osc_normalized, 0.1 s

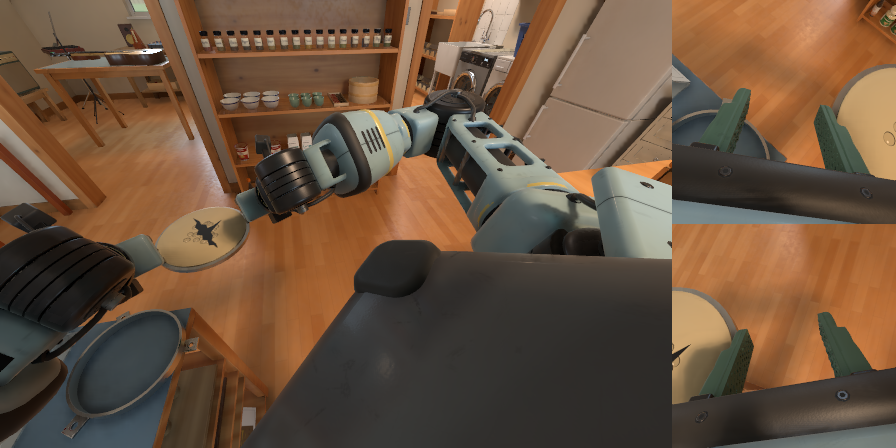R 540 -284 143, 71 -20 -67, -26 -97 1, 60. L 598 -46 141, 73 -13 -68, -19 -98 -2, 59. Base. Head -54 44. Camera 187 -67 455, 42 -59 -69, -81 -58 0

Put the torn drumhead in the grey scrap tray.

[0.000, 0.000, 0.000, 0.000, 0.000, 0.000, -0.14, 0.000, 0.000, 0.000, 0.000, 0.000, 0.000, -0.12, 0.011, -0.023, -0.005, 0.000, 0.000]
